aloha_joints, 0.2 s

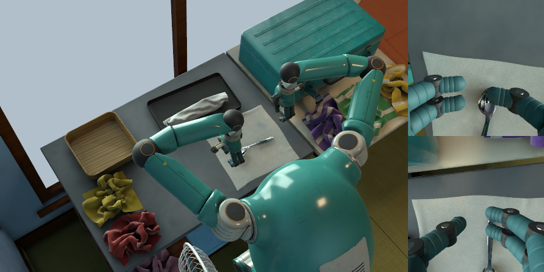R joints 105 83 -60 128 104 -94 -108, 406 -216 882, -3 0 -100, -100 2 3, 22, tips 0 -20 146, 12 19 147, -12 19 147. L joints 121 53 -73 128 -79 88 101, 356 49 864, -2 0 -100, 100 -1 -2, 22, tips 0 20 130, 12 -19 131, -12 -19 131. Torso joints 349. Base. Camera -336 633 2466, 43 -29 -85, -53 -85 2
[2.109, 0.921, -1.278, 2.226, -1.378, 1.536, 1.764, 0.17, 0.000, 0.020, 0.130, 0.012, -0.019, 0.131, -0.012, -0.019, 0.131, 1.841, 1.443, -1.045, 2.231, 1.813, -1.636, -1.878, 0.17, 0.000, -0.020, 0.146, 0.012, 0.019, 0.147, -0.012, 0.019, 0.147, 0.349, 0.000, 0.000, 0.000]

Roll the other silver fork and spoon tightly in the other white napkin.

[2.109, 0.920, -1.279, 2.225, -1.379, 1.536, 1.763, 0.17, 0.000, 0.021, 0.130, 0.012, -0.018, 0.130, -0.012, -0.019, 0.131, 1.840, 1.444, -1.045, 2.230, 1.812, -1.635, -1.880, 0.17, 0.000, -0.020, 0.146, 0.012, 0.019, 0.147, -0.012, 0.019, 0.147, 0.349, -0.047, -0.026, 0.000]
